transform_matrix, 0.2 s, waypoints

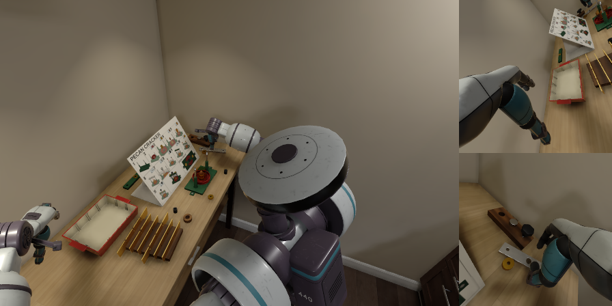R 843 -487 51, 3 -3 -100, 61 -79 4, 23, tips 24 28 133, 25 88 135, 9 55 93. L 640 448 281, 27 13 -95, -80 59 -15, 119, tips 21 14 152, 30 -130 154, 6 -130 154. Base. Camera -61 406 1011, 51 -59 -63, -73 -68 6
right matrix: 0.791 0.611 0.026 0.843 0.612 -0.790 -0.030 -0.487 0.002 0.040 -0.999 0.051; gripper: 0.023; thumb: 0.024 0.028 0.133; index: 0.025 0.088 0.135; middle: 0.009 0.055 0.093
left matrix: -0.542 -0.796 0.270 0.640 -0.799 0.588 0.127 0.448 -0.260 -0.146 -0.955 0.281; gripper: 0.119; thumb: 0.021 0.014 0.152; index: 0.030 -0.130 0.154; middle: 0.006 -0.130 0.154
base: 0.000 0.000 0.000

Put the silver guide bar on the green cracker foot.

right matrix: 0.783 0.621 0.028 0.843 0.622 -0.782 -0.037 -0.489 -0.001 0.046 -0.999 0.037; gripper: 0.022; thumb: 0.024 0.027 0.134; middle: 0.009 0.054 0.093
left matrix: -0.537 -0.799 0.270 0.639 -0.804 0.582 0.121 0.448 -0.253 -0.152 -0.955 0.281; thumb: 0.021 0.013 0.152
base: 0.000 0.000 -0.001
